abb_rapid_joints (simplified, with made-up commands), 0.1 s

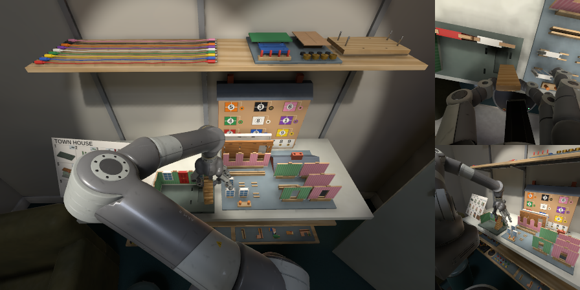R joints -57 60 -73 119 54 73 23, 537 14 137, 6 4 -100, -16 -99 -5, 33, tips 0 -30 175, 30 98 175, 0 27 177, -30 95 176. Torso joints 777. Base. Camera 19 133 889, 68 -21 -70, -30 -96 0
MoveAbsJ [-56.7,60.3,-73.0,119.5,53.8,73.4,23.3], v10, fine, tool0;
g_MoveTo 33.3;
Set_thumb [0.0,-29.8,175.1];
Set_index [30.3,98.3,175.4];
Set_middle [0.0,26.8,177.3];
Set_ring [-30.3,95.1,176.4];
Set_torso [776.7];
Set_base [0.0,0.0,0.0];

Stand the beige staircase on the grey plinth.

MoveAbsJ [-58.2,63.7,-72.4,118.5,57.2,74.3,30.3], v200, fine, tool0;
g_MoveTo 18.7;
Set_thumb [0.0,-7.1,166.6];
Set_index [30.3,98.2,175.5];
Set_middle [0.0,-7.6,162.5];
Set_base [-0.1,0.0,0.0];
